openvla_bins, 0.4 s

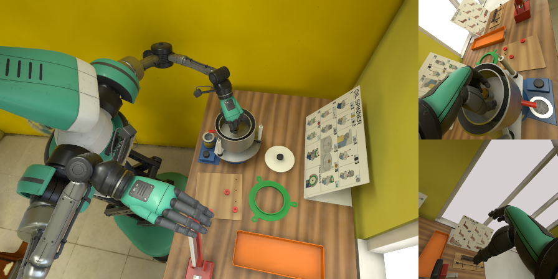R -47 153 562, 53 58 62, 76 1 -65, 96, tips 15 -12 123, 21 106 124, 4 106 125, -13 107 122, -28 104 102. L 83 -58 1108, 8 50 86, -41 -77 48, 19, tips 14 -23 125, 15 -71 125, 6 -43 74, -10 -40 66, -21 -39 59. Base. Camera 1129, -8 -50 -86

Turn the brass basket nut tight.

128 128 128 128 128 128 255 128 128 128 128 128 128 128 128 128 128 128 128 128 128 128 158 130 124 128 128 128 50 128 128 128 127 126 128 128 128 128 128 128 128 128 128 128 128 128 128
